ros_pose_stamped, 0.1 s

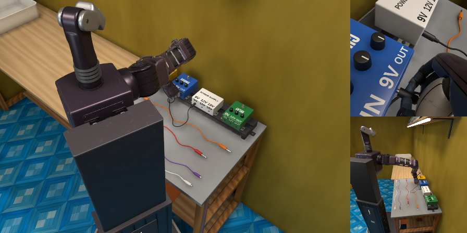R 382 -453 53, 30 -22 -93, -93 -29 -23, 1, tips 14 29 90, 16 47 92, 6 38 53, -8 36 47, -18 35 43. Base. Camera -618 124 1136, 59 -34 -73, -50 -87 0
pose: {position: {x: 0.3819, y: -0.4532, z: 0.0528}, orientation: {x: -0.779, y: 0.597, z: -0.191, w: 0.004}}
gripper: {position: 0.0005}
thumb: {thumb_x: 0.0140, thumb_y: 0.0289, thumb_z: 0.0898}
index: {index_x: 0.0155, index_y: 0.0465, index_z: 0.0917}
middle: {middle_x: 0.0058, middle_y: 0.0375, middle_z: 0.0528}
ring: {ring_x: -0.0082, ring_y: 0.0359, ring_z: 0.0469}
little: {little_x: -0.0181, little_y: 0.0348, little_z: 0.0426}
base: {forward: 0.0000, left: 0.0000, turn_left: 0.000}

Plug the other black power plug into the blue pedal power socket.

pose: {position: {x: 0.3860, y: -0.4610, z: 0.0524}, orientation: {x: -0.779, y: 0.597, z: -0.192, w: 0.004}}
gripper: {position: 0.0000}
thumb: {thumb_x: 0.0182, thumb_y: 0.0509, thumb_z: 0.0749}
index: {index_x: 0.0206, index_y: 0.0252, index_z: 0.0745}
middle: {middle_x: 0.0058, middle_y: 0.0375, middle_z: 0.0532}
ring: {ring_x: -0.0083, ring_y: 0.0360, ring_z: 0.0467}
little: {little_x: -0.0178, little_y: 0.0348, little_z: 0.0426}
base: {forward: 0.0001, left: -0.0001, turn_left: 0.000}
